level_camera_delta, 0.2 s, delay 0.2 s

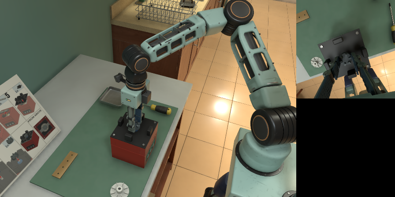R -17 679 617, 0 100 0, 45 0 89, 37. Base. Camera 855, 3 67 74, 100 -5 0

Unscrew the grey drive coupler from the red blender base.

R500500501500442500463 B500500500
